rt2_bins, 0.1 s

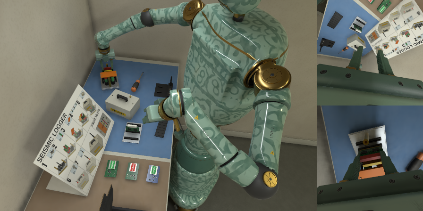R 402 -575 96, -1 2 -100, -99 16 1, 47. L 394 121 392, 23 -48 -85, 97 0 26, 34. Base. Camera 596 580 1040, -29 -59 -75, -92 40 5

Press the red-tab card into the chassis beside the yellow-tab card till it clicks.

0 128 128 126 128 128 128 167 128 128 128 128 128 128 176 128 128 128
